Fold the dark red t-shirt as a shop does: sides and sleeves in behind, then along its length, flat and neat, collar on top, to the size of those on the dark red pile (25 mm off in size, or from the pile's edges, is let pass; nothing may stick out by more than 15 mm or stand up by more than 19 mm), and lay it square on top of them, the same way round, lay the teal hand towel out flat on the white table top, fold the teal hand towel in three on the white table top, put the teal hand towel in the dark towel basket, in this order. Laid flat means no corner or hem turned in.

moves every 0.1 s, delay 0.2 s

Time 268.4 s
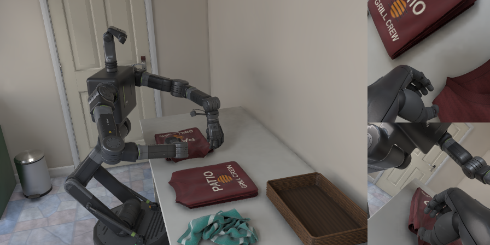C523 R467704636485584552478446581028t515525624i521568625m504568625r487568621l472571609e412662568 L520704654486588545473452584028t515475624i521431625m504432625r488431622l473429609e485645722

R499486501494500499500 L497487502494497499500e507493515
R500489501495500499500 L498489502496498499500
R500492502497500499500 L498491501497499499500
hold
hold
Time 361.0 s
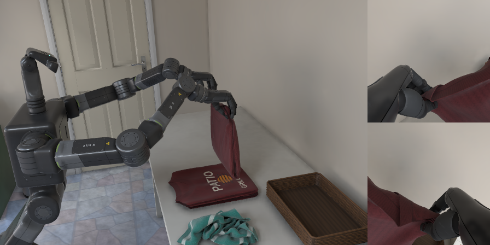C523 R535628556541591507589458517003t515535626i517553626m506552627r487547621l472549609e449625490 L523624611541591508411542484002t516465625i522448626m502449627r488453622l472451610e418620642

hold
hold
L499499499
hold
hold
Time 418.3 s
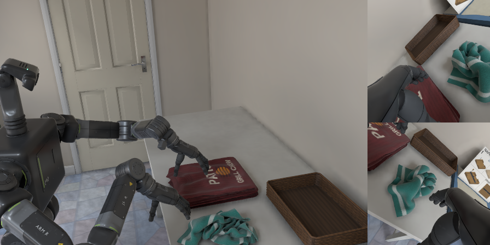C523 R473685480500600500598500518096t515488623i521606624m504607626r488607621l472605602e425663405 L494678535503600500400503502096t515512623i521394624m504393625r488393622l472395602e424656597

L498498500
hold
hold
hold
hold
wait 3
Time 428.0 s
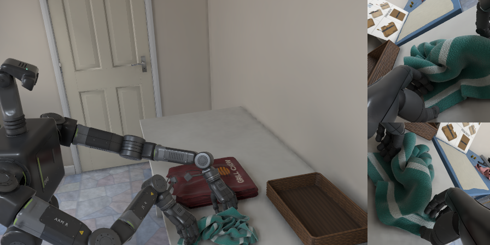C523 R487718492503600498587497451025t515528624i521568625m504569625r488563621l472565609e427677435 L521719521501600498439502579032t515477625i521430626m504430625r487429622l472427609e435661563

R499502500
hold
Lt500500499
Ri500501500
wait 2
Rt500504499i500498500m500498500 Lt500497500i500505500m500505500r500505500l500504500
Rt501514496i500493499m500495499 Ll500505500
Rt503525492i500487497m500493498 Li500506500m500505500r500506500l500505500
Rt503526490i500486496m500492498l500499500 Lt500497501i500506500m500505500r500506500l500505500
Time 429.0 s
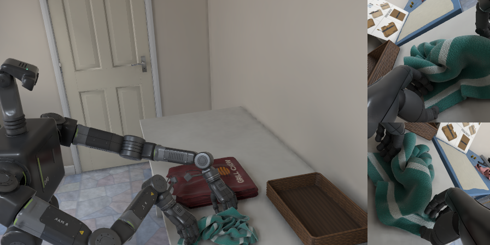C523 R487718492503600498587497451023t515530624i521567625m504567625r488563621l472565609e427677435 L521719521502600498439503579030t515476624i521432626m504432626r487431622l472429609e435661564

Rt502519492i500488496m500493498r500498500l500498500 Lt500497501i500506500m500505500r500506500l500506500
Rr500497500l500497500 Lt500496500i500507500m500505500r500506500l500506500
Rt502515493i499488496m500494498l500497500 Lt500494500i500507500m500505500r500506500l500506500
R499502500t502515493i499487496m500494499r500497500l500497500 Lt500493500i500507500m500505500r500506500l500506500
Rt502516493i499486496 Li500508499m500505500r500506500l501506500
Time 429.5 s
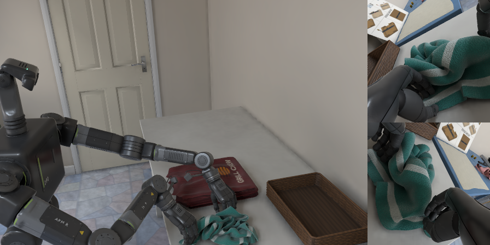C523 R487719492503600498587497451001t517545620i521561624m504560623r488560621l472563609e427677435 L521719521502600498439503579018t515473625i521440626m504439625r487440622l472438609e435661564

Rm501495499r500498500l500498500 Lt500493500i500508499m500505500r500506500l501506500
Rt502517492i499485495r500498500l500498500 Lt500493500i500507499m500505500r500506500l500506500
Rt502518491i499484494m501494498r500498500l500498500 Lt501492499i500506498m500505500r500506500l500506500
Rl501498500 Lt501496499m500505500l500505500
Li500502499m500506499
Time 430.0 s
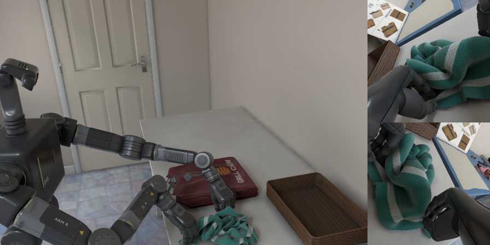C523 R487719492503600499587497451000t517546620i521561625m504558624r488557621l472559609e427677435 L521719521502600498439503579004t514467626i521449626m504447626r487450622l472447610e435661564

Lt501490498i499504499m500502499
Lt502477493i499509496m501504497
Lt504466487i498515493m501507496
Lt504463483i497519491m501509495
hold
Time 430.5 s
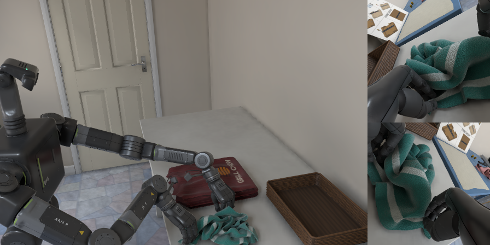C523 R487719492503600499587497451000t517546621i521561625m504557624r488555621l473557609e427677435 L521719521502600498439503579002t515465626i522450626m504448626r487453622l472451610e435661564

hold
hold
hold
Lm500510495
L498503500
hold
hold
R499501499
hold
R499502500r500499500
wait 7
R499498499 L498500500
R499494499 L498496500500499500500
R499488499i499483494 L498490500
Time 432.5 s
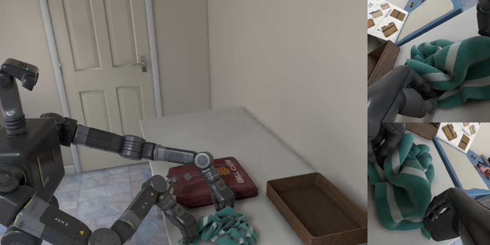C523 R487718492503600498587497451000t516546621i521561625m505557624r488554621l473557609e427677435 L521718521501600498439502579000t515464625i523450626m503448626r487453622l472451610e435661564

R499482499 L498483500500499499500
R498477498500501500500t502519491m500494498l500499500 L498477500499498499500
R498476497 L497475500499498499500
R498475496500501499500 L498475501499497499500
R498475494499501498500t502520490i499482493m500493497r500499500l500499500 L498475501499497499500
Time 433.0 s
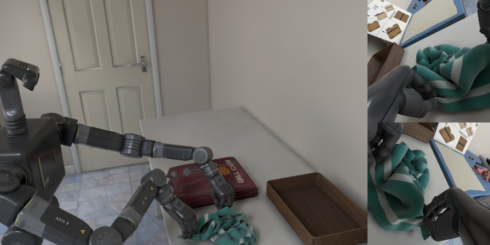C523 R487710491502600498587497450000t516546621i521561625m504557624r488554621l473557609e429674434 L521710522503600497437504578000t515464625i523449626m503448626r487453622l472451610e434661570

R498476493i499482494 L498476501499496499500
R499476492499500499500e506489493 L497475501499496499500
R499476490499500499500l500499500 L497476501499496499500
R499476489499501499500t503521490i500482493m501493497 L497476501498497499500
R499477489499501499500 L497476501499497499500
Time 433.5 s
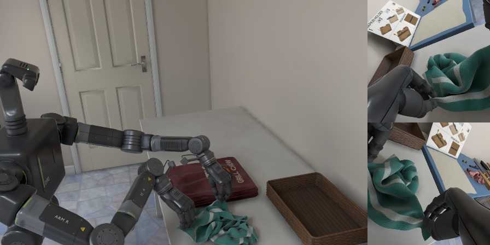C523 R486699488505600497586495449000t516545621i520561626m504557624r488554621l473556609e431670432 L520699522505600496433506574000t515464625i523449626m503448626r487453622l472451610e433659575

R499477490499501498500r500499501 L497476501499496499500
R499477490499500498500i500481493m500492497l500499500 L497476501499496499500
R499476490499499499500 L496476502498495499500
R499477490499498499500t502521489e505485490 L496476501499495499500e500491509
R499477490499498498500t502522489m501492497r500499500l500499500e506479486 L496477501499495499500
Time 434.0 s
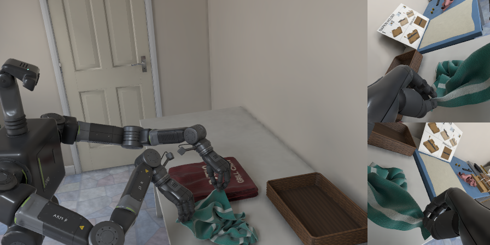C523 R487686482507600495586491449000t517546622i523560626m504556625r488553622l473554609e433665428 L519686523507600494427510568000t515464625i523449626m503448626r487453622l472451610e433656580

R499477490e506476485 L496477501499495498500
R499476490499499498500i497481493e505477487 L495476501499495498500
R500477490499498498500i497480492r500499499l500499500e503479487 L495476501499495499500
R500477490499498498500t502522488m500492496e502480488 L495477501498495499500
R500477489499498499500t502523488r500499500e501482488 L495477501498494498500
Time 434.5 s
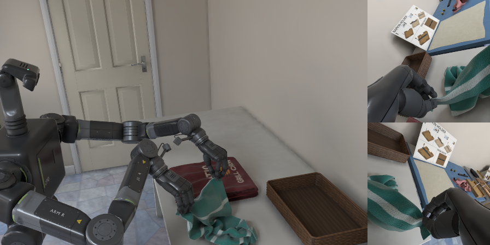C523 R487674477511599494587487452000t517546622i523560626m504555625r488552622l472553609e436653421 L517674524510599493422513561000t515464625i523449626m503448626r487453622l472451610e433652585

R499477489499498499500m501492496e501483489 L495478501499495498500
R499479490499499498500e500486489 L495479501499495499500
R500482491e500488492 L496482501499496499500
R500486493500499499500e500488494 L496486501500497499500
R500490495500499499500m500492496e500489494 L497490501500498499500
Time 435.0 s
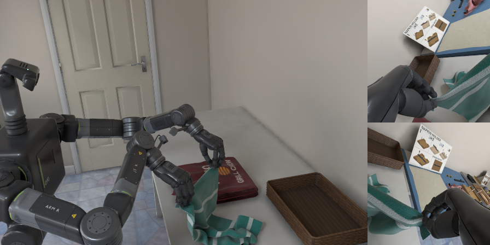C523 R487664472514599493588484454000t517547622i523560626m504555625r488551622l472553609e436646416 L516664524514599491417516553000t515464625i523449626m503448626r487453622l472451610e432649587

R499495497 L498494500
hold
hold
hold
hold
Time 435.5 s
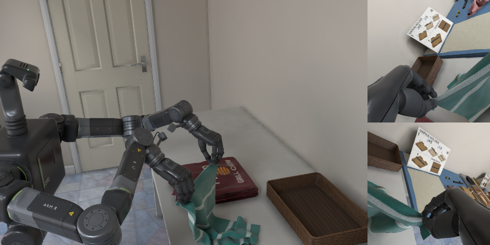C523 R488661471515599493588483455000t517547622i523560626m504555625r488551622l472553609e436642414 L515661524515598491416517551000t515464625i523449626m503448626r487453622l472451610e432648588

hold
hold
hold
hold
hold
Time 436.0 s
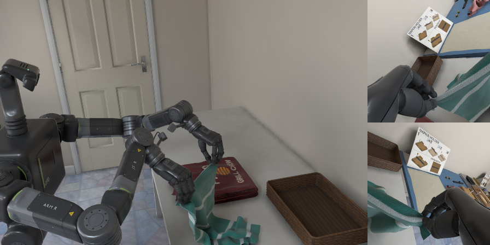C523 R488661471515599493588484455000t517547622i523560626m504555625r488551622l472553609e436642414 L515661524515599491416517551000t515464625i523449626m503448626r487453622l472451610e432648588

hold
R498498500
hold
hold
hold
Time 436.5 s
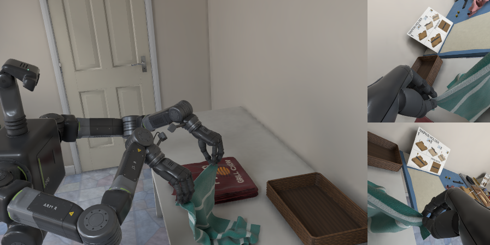C523 R488661471515599493588484455000t517547622i523560626m504555625r488551622l472553609e436642414 L515661524515599491416517551000t515464625i523449626m503448626r487453622l472451610e432648588

hold
hold
R501495499499499499500 L499495500500499499500
R502490498499498499500e500488497 L499490500499497499500
R504484497499497498500e500479494 L499483500499495498500
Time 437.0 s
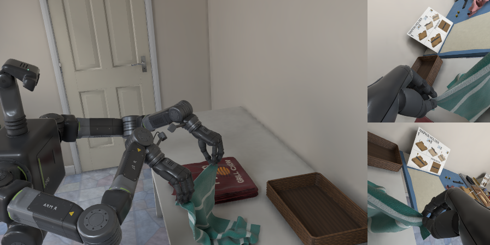C523 R488660471515599492588483455000t517547622i523560626m504555625r488551622l472553609e437642414 L515661524515598491416518551000t515464625i523449626m503448626r487453622l472451610e432648588

R505478497499496497500e499473492 L498478500499494497500
R507475497498496496500e498469491 L498474500499493497500
R508471496498495496500e497465493 L499470500498492497500
R508470496498495496500e496474492 L498471499498492496500
R509470496499494496500e497482496 L498470499498492496500
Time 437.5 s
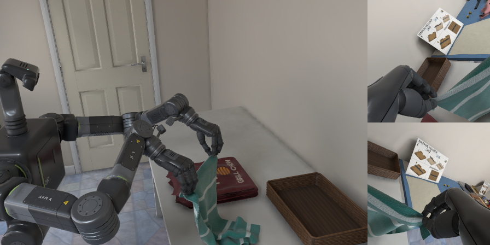C523 R492651470520597491589478461000t517547622i523560626m504555625r488551622l472553609e436631411 L515651524520598491412522542000t515464625i523449626m503448626r487453622l472451610e433644588

R510471497499494496500e497486496 L499471499499493496500
R510469496499495496500 L499469499499494496500
R509470496499495496500 L499470499499494496500
R510470497499495496500 L500470500499494496500
R510470497499495496500 L500470500499495496500
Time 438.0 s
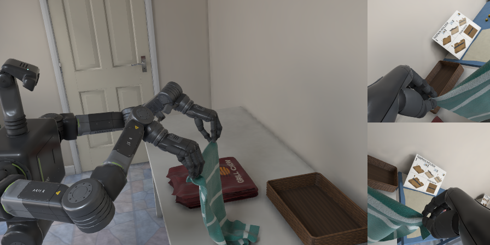C523 R497636468527596491591471471000t517547622i523560626m504555625r488551622l472553609e435620408 L515636524528596491409529530000t515463625i523449626m503448626r487453622l472451610e435638586

R510470497499495496500 L500471500499495496500
R510471497499495496500 L500470500499495496500
R509471498499495495500 L500470500499495496500
R508470498499495495500 L499470500499495496500
R508469498499495496500e497488500 L498470500499495496500
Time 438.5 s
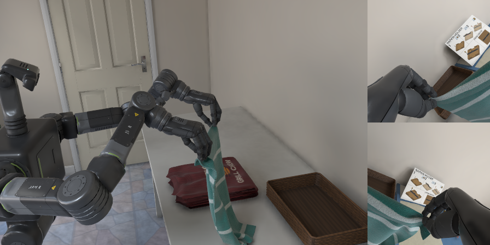C523 R504619466535593492591464480000t517547622i523560626m504555625r488551622l472553609e433614408 L517619524536593493409537519000t515463625i523449626m503448626r487453622l472451610e437629582

R507469499499495496500e498489502 L497470500499495496500
R506469499499495495500e500492504 L496469500499496496500
R506470499500495495500 L496470501500496496500
R506468499500495496500 L497467501500495496500
R505470500500496496500 L496470501500495496500
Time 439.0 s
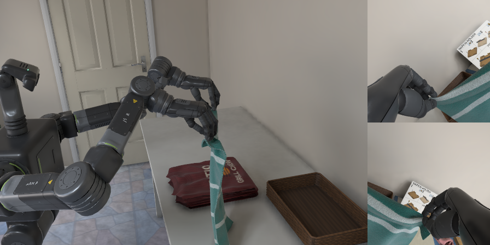C523 R508605466542590494590457489000t517547622i523560626m504555625r488551622l472553609e433609409 L516605524542590494410543512000t515463625i523449626m503448626r487453622l472451610e437623580

R504469500499496495500 L496469501499496496500e499481495
R503469501499496495500 L496469502499496496500
R502467501500496496500 L495468502500496495500
R501468501500497496500 L494468501500497495500
R501469501500497495500 L494469502500497496500
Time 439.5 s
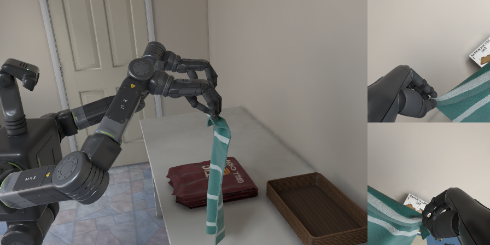C523 R512589466549587497587451496000t517547622i523560626m504555625r488551622l472553609e432604412 L515589525549587497413549504000t515463625i523449626m503448626r487453622l472451610e437613576

R501472502500497495500 L494471502500497496500
R500475501500497496500 L495475502500497496500
R499480502 L496481501500498497500
R499486501500499498500 L497486501500498498500
R499492501 L497492501
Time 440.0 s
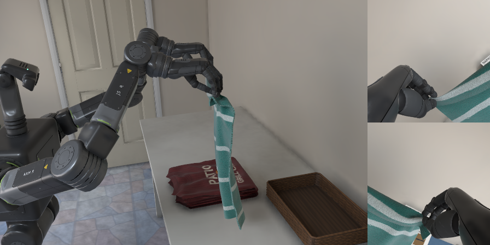C523 R513575467555584500584445500000t517547622i523560626m504555625r488551622l472553609e431598415 L513575526555583500417555500000t515463625i523449626m503448626r487453622l472451610e435604573

R499497500500499499500e498497498
hold
hold
hold
hold
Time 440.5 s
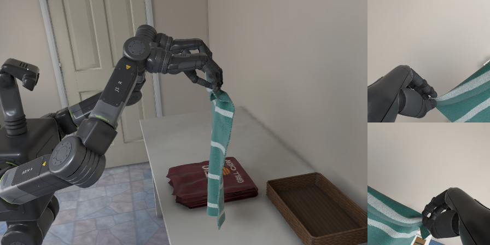C523 R513572467556583501583444501000t518547622i523560626m504555625r488551622l472553609e431596416 L513572526556583501417556499000t515463625i523449626m503448626r487453622l472451610e435602572

R498499501 L499500501
hold
L498499501
hold
hold
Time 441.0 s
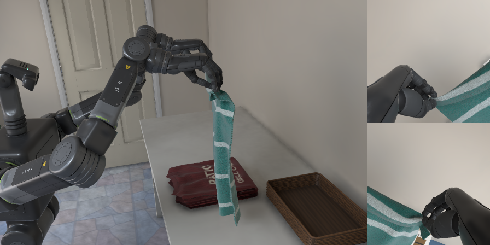C523 R513573467556583501583444501000t517547622i523560626m504555625r488551622l472553609e431596416 L513573526556583501417556499000t515463625i523449626m503448626r487453622l472451610e435602572

hold
hold
hold
hold
hold
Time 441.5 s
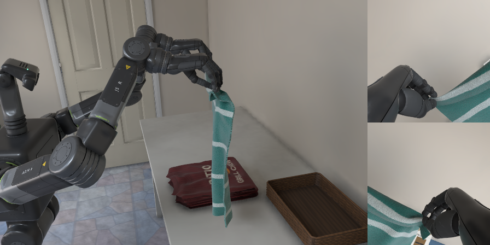C523 R513573467556583501583444501000t517547622i523560626m504555625r488551622l472553609e431596416 L513573526556583501417556499000t515463625i523449626m503448626r487453622l472451610e435602572

hold
hold
hold
hold
hold
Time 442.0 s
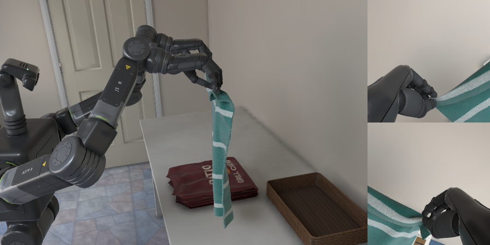C523 R513573467556583501583444501000t517547622i523560626m504555625r488551622l472553609e431596416 L513573526556583501417556499000t515463625i523449626m503448626r487453622l472451610e435602572

hold
hold
hold
R498499500
hold
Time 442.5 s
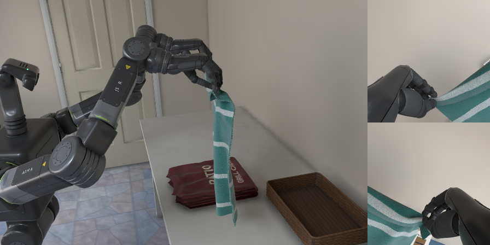C523 R513573467556583501583444501000t518547622i523560626m504555625r488551622l472553609e431596416 L513573526556583501417556499000t515463625i523449626m503448626r487453622l472451610e435602572

hold
hold
hold
hold
hold
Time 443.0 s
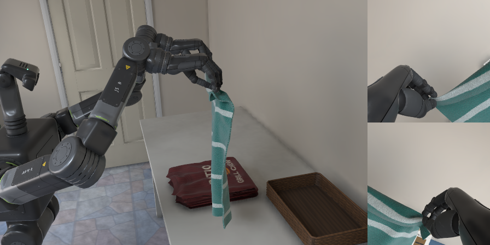C523 R513573467556583501583444501000t517547622i523560626m504555625r488551622l472553609e431596415 L513573526556583501417556499000t515463625i523449626m503448626r487453622l472451610e435602572

hold
hold
hold
hold
hold
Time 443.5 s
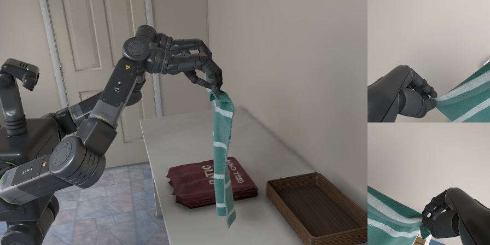C523 R513573467556583501583444501000t518547622i523560626m504555625r488551622l472553609e431596415 L513573526556583501417556499000t515463625i523449626m503448626r487453622l472451610e435602572

hold
hold
hold
hold
hold
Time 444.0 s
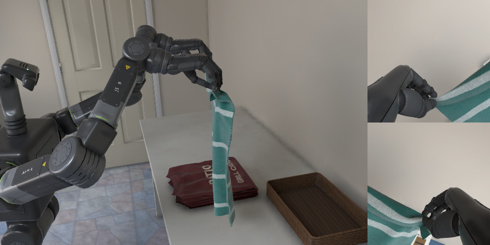C523 R513573467556583501583444501000t518547622i523560626m504555625r488551622l472553609e431596415 L513573526556583501417556499000t515463625i523449626m503448626r487453622l472451610e435602572

hold
hold
hold
hold
hold
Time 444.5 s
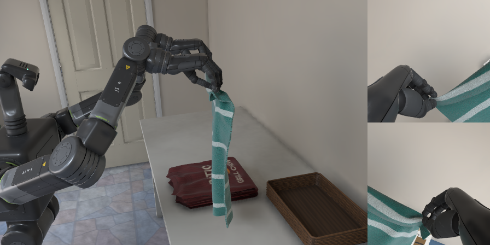C523 R513573467556583501583444501000t518547622i523560626m504555625r488551622l472553609e431596415 L513573526556583501417556499000t515463625i523449626m503448626r487453622l472451610e435602572

hold
hold
hold
hold
hold
